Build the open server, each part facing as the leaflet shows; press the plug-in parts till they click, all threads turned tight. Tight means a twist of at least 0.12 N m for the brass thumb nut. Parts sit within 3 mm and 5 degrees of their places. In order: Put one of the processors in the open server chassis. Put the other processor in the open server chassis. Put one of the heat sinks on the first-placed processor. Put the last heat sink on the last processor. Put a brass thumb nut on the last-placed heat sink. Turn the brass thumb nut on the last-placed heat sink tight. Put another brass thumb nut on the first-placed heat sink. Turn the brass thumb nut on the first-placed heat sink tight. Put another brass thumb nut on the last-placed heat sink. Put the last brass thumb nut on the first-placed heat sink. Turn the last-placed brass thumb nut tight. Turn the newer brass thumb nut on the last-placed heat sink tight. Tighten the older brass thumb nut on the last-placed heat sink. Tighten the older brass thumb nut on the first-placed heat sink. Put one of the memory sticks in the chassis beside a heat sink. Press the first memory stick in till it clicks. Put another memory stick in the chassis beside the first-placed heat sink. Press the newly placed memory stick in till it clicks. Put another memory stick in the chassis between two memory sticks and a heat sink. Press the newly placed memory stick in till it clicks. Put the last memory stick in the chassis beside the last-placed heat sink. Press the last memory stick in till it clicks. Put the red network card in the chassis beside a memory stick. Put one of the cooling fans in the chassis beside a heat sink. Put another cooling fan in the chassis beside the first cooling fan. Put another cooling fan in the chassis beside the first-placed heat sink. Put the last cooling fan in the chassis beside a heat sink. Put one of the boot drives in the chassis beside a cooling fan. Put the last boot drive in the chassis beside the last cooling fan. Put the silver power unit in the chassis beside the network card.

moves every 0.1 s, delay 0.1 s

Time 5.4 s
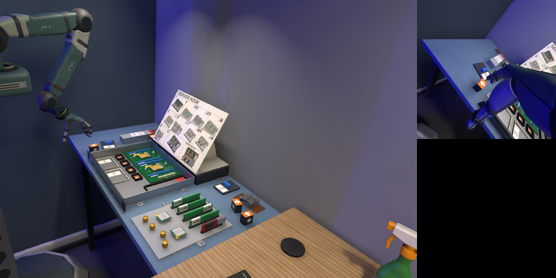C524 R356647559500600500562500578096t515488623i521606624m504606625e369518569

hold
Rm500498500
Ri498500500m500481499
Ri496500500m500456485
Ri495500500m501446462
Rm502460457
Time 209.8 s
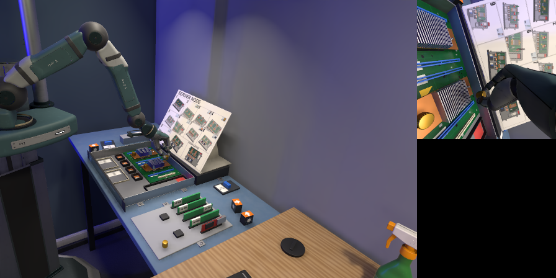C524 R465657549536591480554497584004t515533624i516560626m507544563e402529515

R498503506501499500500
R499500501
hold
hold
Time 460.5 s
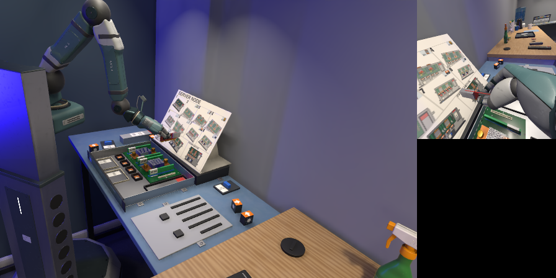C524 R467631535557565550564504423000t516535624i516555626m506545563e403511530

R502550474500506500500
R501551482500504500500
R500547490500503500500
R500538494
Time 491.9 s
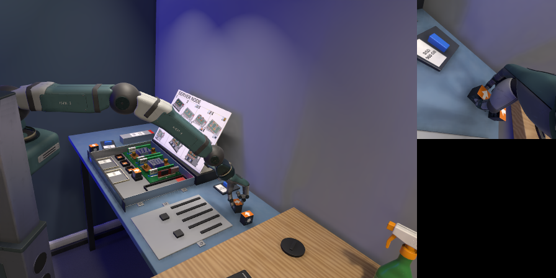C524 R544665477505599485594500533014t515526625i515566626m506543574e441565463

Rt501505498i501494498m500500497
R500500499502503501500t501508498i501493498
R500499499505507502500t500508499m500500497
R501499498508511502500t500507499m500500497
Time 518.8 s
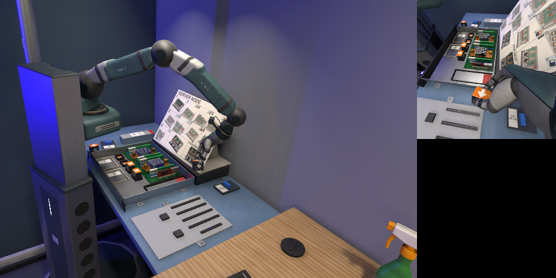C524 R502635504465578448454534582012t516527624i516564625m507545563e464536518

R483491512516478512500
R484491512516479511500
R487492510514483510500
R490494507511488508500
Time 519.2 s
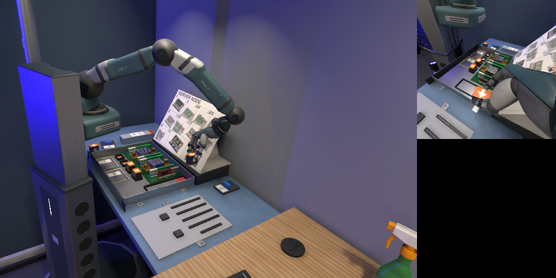C524 R495631510467584458426505567012t516527624i516564625m507545563e464536521

R494497504506493505500
hold
hold
R500500499500500500500
hold
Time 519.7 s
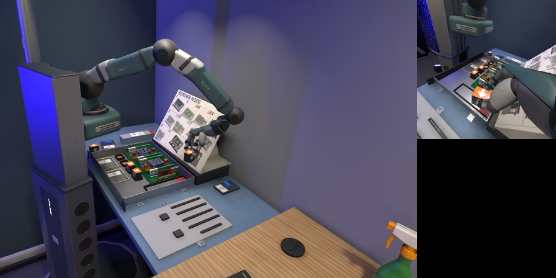C524 R494631511466585460423500564012t516527624i516564625m507545563e464536522

hold
hold
B499500502
B497500507
B494500515
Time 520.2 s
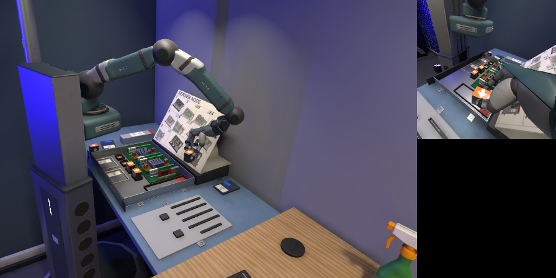C524 R494631511466585460423500564012t516527624i516564625m507545563e464536522

B490500524
R500500501 B487500532
B483499539
B480499546
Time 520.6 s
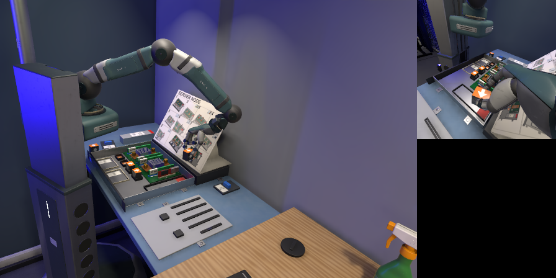C524 R491631517470585457418500557012t516527624i516564625m507545563e460536525

B478499552
B476499558
B473498565
B470498570
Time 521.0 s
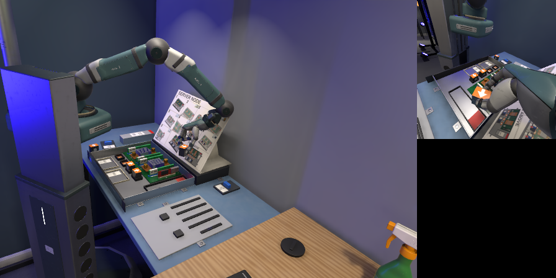C524 R484631528478585452409500541012t516527624i516564625m507545563e452536530

R499499500 B469498572
B468498575
B466497580
B465497583
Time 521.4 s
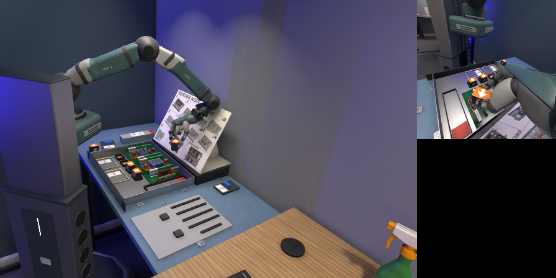C524 R472631539490585448402500520012t516527624i516564625m507545563e440536534

B465497583
R500500500 B465497582
B465497582
Rt504524492 B465497581
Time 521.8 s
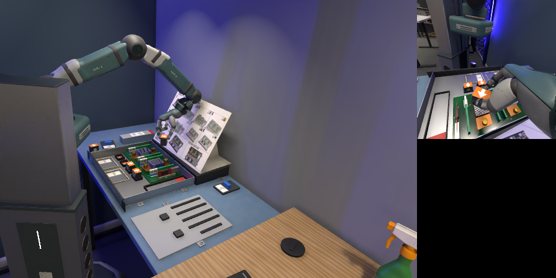C524 R458631547501585447400500498012t516527624i516564625m507545563e426536536

B466497580
B467497577
B469497574
B470498569
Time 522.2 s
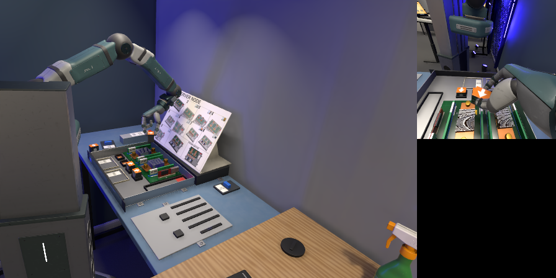C524 R441631552514585449404500474012t517527624i516564625m507545563e414536534

B472498564
B475498559
R501500500 B477498555
B480498547
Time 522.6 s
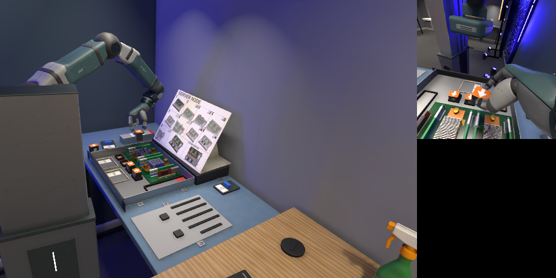C524 R426631553524585453411500454012t517527624i516564625m507545563e404536530

B483499540
B486499533
B489499527
B493499519
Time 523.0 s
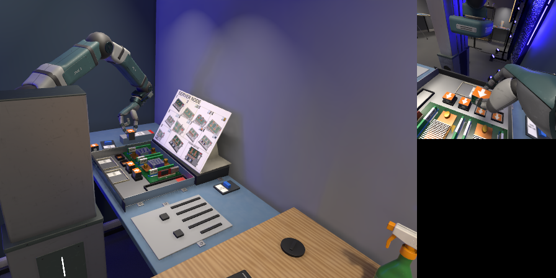C524 R420631553528585456416500446012t517527624i516564625m507545563e400536527

R501500500 B496499511
R501500500
hold
hold
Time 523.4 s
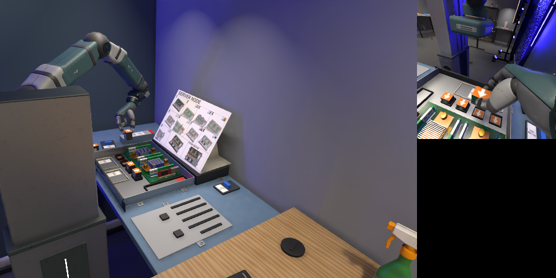C524 R418631552529585456417500444012t517527624i516564625m507545563e399536526

hold
R498516498 B500500500
R497533497500499500500
R495546496
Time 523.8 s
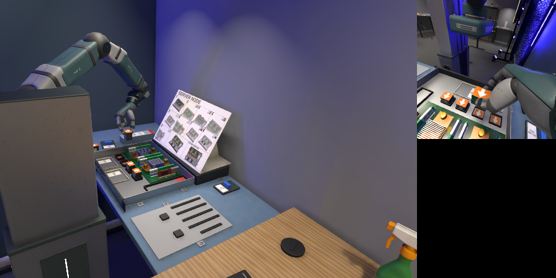C524 R418636551529585456417500444012t517527624i516564625m507545563e400540528

R495550496500499501500
R495547495500499501500
R496539496
R498523497501499500500
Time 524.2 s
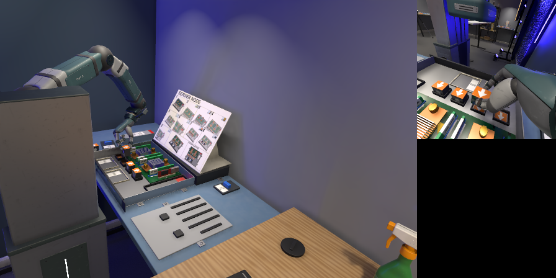C524 R416657550530585456418499442012t517527624i516564625m507545563e400552533

hold
Rt501524492
hold
hold
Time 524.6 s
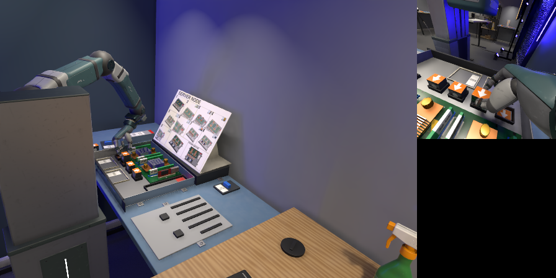C524 R415659549530585457419499442012t517527624i516564625m507545563e400553533

hold
hold
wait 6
R499500498
R498500497
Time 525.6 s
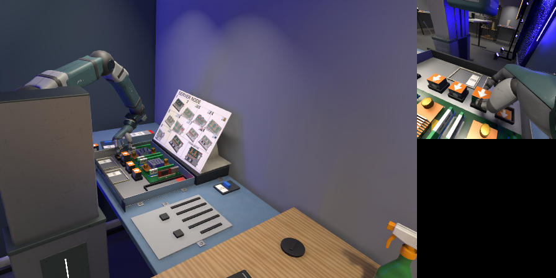C524 R415659549530585457419499442012t516527624i516564625m507545563e400553533

R498501498500499500500
R499502500
R500504500
R500505500500500500500
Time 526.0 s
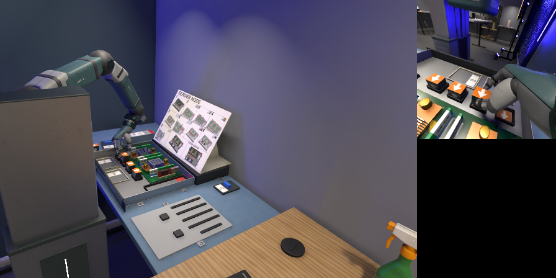C524 R415660549530586458419499441012t516527624i516564625m507545563e400553533

R500506500
R500506499
hold
R501504499
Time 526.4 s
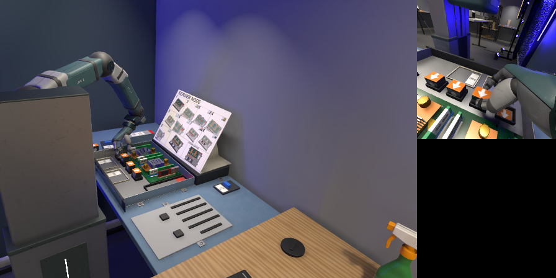C524 R415662549530585458419499441012t516527624i516564625m507545563e400554533

R500503499
hold
hold
hold
hold
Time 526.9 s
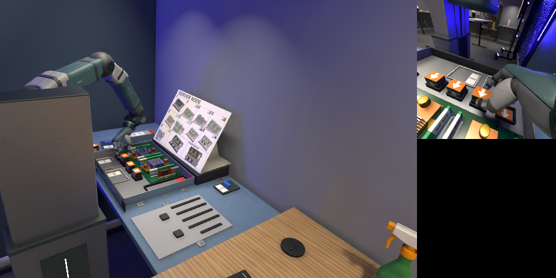C524 R415662549530585458419499441012t517527624i516564625m507545563e400555533

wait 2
R500507498
R500511498
R500513498
R500514497
R501514497
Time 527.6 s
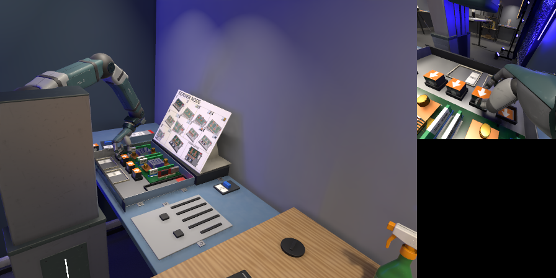C524 R414664549530585458419500441012t518527624i517564625m507545563e400556534

hold
hold
R501508497
R501504498
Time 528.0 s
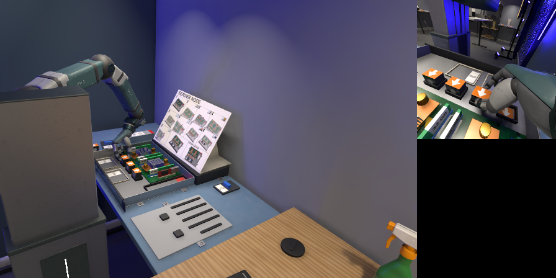C524 R414665549530585458419500441012t518526624i517563625m507545563e400557534

R501499498
R501499499
R501500499
hold
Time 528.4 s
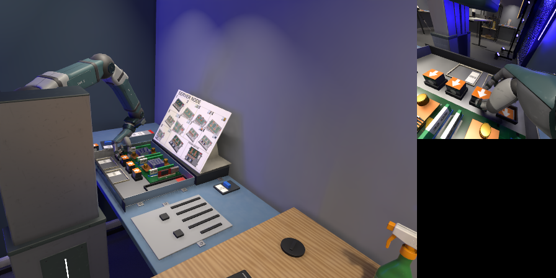C524 R415664549530586458419499441013t517527624i516563625m507545563e400556534

hold
Rt501518495i502483494
Rt500506499i500494499
Rt500499500i500501500
Rt500497500i500503500
Rt501495500i501505500
Rt500496500i500506500m500499505
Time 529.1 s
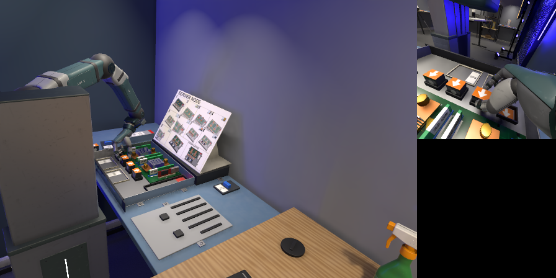C524 R415664549530585458419499441019t517522624i516568625m507545563e400556534

Rt499498500m500499506
Ri499503500m500500506
Rm499500506
R500499500m499500505
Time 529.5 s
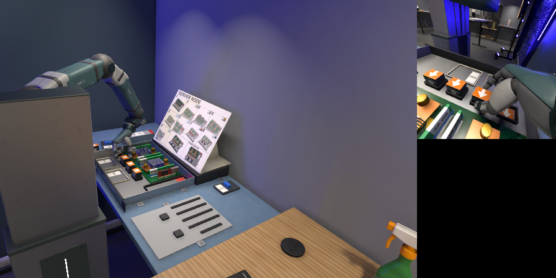C524 R415664549530586458419499441022t516521624i515572625m506544571e400556534

R500498500
R500491500m500500502
R500483500
R500479500
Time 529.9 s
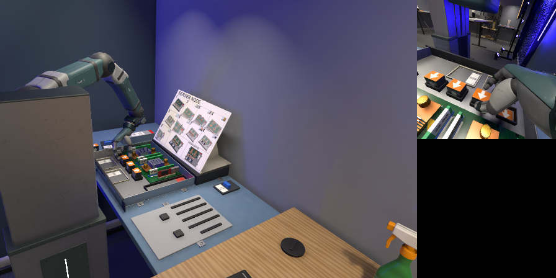C524 R415660549530586458419499441022t516521624i515572625m506544574e400553533

R500481499
R500488500
hold
hold
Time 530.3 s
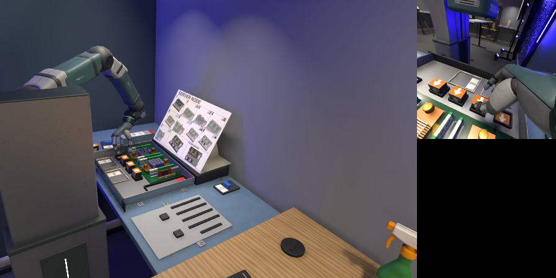C524 R415655549530586458419499441022t516521624i515572625m506544574e400549532

R500500500
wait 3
R496493502503501497500t500498500i500502500
R491487503507502492500
R484489506512505487500
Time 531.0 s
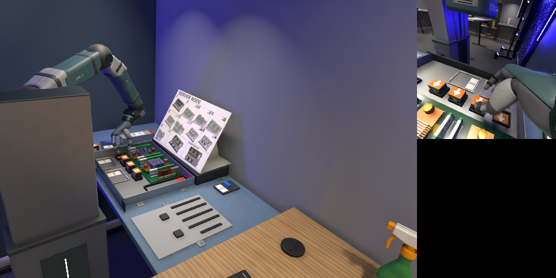C524 R413652550534586461418506443024t516520624i515574625m506544574e397544531

R479496508517507484500
R476499510520509484500
R476499510522511485500
R478500509523513487500
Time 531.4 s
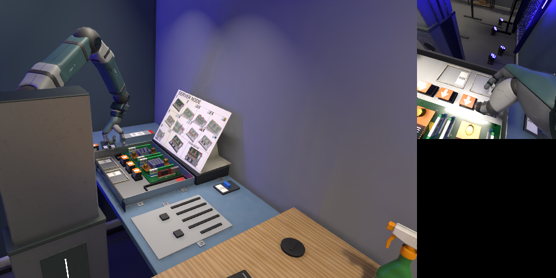C524 R403651555551583479417540460025t516519624i515574625m506544574e388529526

R479500509523513490500
R479500510523514492500
R478500510524514494500
R478500510525515497500
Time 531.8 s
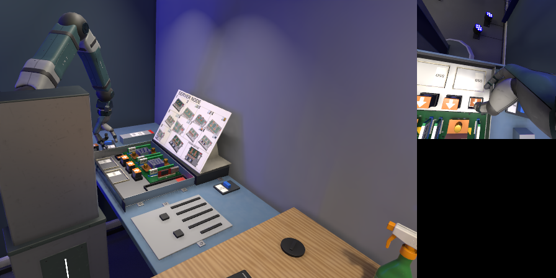C524 R394652560559580495420559495025t516519624i515574625m506544574e380519519

R478499511525515499500
R478499511525515501500
R477500511524514504500
R476500510524514506500
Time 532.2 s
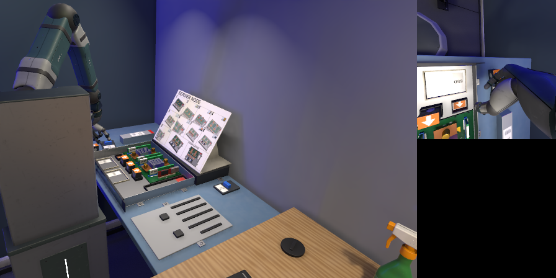C524 R384651566559579512423551539025t516519624i515574625m506544574e375514515

R476500510524514508500
R477500510524513510500
R477501510523512512500
R477504510523511513500
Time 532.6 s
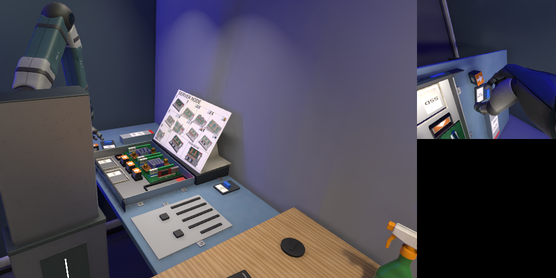C524 R375651570553580527428526564025t516519624i515574625m506544574e371515516

R479510509521509514500
R486520506515506510500
R493527503508503505500
R497520501
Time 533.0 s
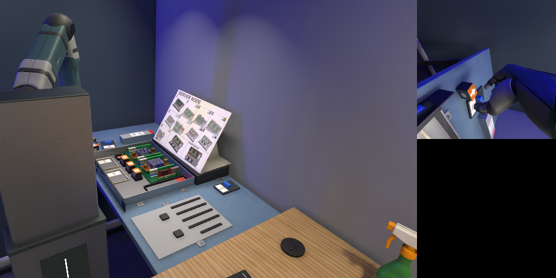C524 R369659574545580540433501574025t516519624i515574625m506544574e368526526

R498508500
hold
R500500500500500500500
hold
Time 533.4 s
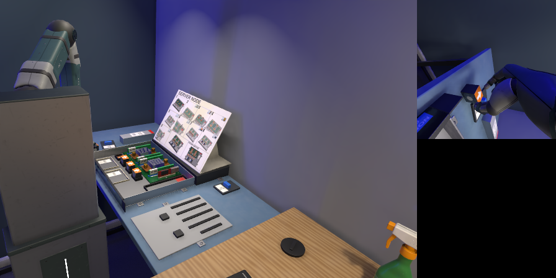C524 R369661574545580541433500574025t516519624i515574625m506544574e368528527

R500500500
hold
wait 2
R500502500502498498500
R500504499504496496500
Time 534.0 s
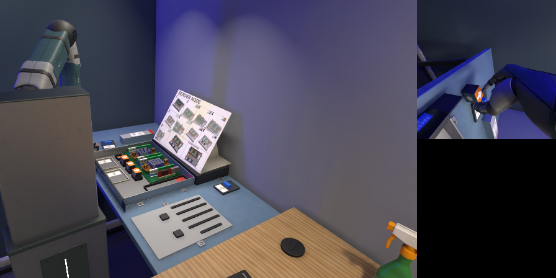C524 R369661574545579541433500574025t516519624i515574625m506544574e368529527

R500504499503497497500
R500503500
R500506500
R500510499
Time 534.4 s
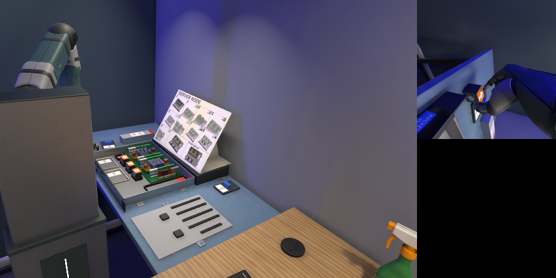C524 R369662574546576545430500572025t516519624i515574625m506544574e367532529

R500508500
hold
hold
hold
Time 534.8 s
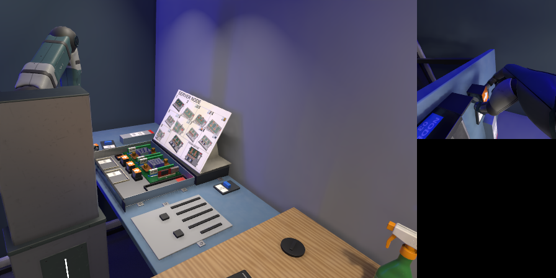C524 R369665574546576545430500572025t516519624i515574625m506544574e367534530

Rt500505500i500496500
hold
Rt499505500i499496500
Rt499504500i499496500
